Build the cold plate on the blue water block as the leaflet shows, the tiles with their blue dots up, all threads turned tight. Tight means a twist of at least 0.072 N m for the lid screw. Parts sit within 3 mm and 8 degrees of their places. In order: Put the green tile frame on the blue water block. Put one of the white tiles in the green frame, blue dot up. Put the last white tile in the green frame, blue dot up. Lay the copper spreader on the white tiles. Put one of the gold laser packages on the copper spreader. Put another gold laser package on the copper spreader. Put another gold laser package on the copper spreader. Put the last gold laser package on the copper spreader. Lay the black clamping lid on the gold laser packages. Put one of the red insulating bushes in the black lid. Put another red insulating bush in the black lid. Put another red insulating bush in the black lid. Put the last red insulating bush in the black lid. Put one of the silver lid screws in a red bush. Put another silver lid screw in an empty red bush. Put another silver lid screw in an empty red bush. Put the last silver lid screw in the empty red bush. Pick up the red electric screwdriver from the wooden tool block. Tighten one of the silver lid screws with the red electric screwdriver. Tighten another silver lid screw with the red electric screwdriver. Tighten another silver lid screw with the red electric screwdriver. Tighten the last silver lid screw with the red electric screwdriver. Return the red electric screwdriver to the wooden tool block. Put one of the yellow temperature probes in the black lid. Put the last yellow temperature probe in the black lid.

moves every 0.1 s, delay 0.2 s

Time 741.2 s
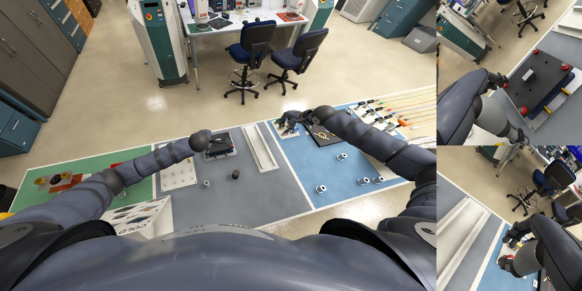C558 R585646365500600500475500597024t515527625i524567626m506566625r490540566l478539560e626578272 L488656345500600500498500400096t515512623i521394624m504394626r487393622l473398604e418615280 E500559

hold
hold
hold
hold
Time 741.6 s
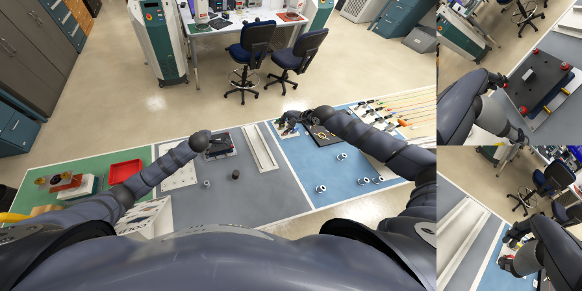C558 R585646365500600500475500597024t515527625i524567626m506566625r490540566l478539560e626578272 L488656345500600500498500400096t515512623i521394624m504394625r487393622l473398604e422620274 E500559

L489496497t500489501i500507501m500507500r500508500l500507503
L477493494t500484501i500512501m500511500r500512500l500511505
L467490491i500513501m500511500r500512500l500511505
L460488489500499500500t500488500i500512500m500511500r500512500l499506502
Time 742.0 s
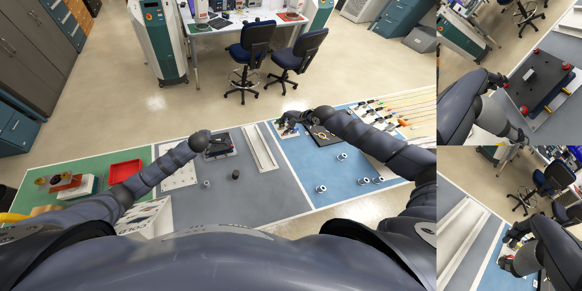C558 R585646365500600500475500597024t515527625i524567626m506566625r490540566l478539560e626578272 L484655344499600500498500400094t515506624i521398625m504398626r487397622l473403606e417620272 E500559

L454486488500498500500t500494500i500510500m500512500r500511500l500504500
L451485487500496500500t500495500i500505500m500505500r500505500l500502500
L450485487500492500500i500504500m500505500r500504500
L450485487499487500500t500496500i500501500m500499500
